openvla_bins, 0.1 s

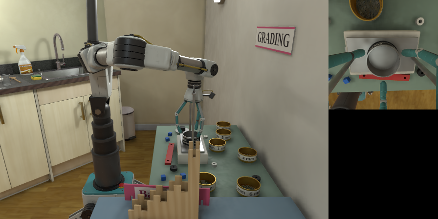R 126 99 1107, -2 96 29, -52 23 -82, 87, tips 0 -50 199, 43 25 199, -43 25 199. Base. Camera 569, -2 -95 -33

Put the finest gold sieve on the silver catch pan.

135 125 126 130 139 131 127 128 128 128 128 128 128 128 128 128 128 128 128
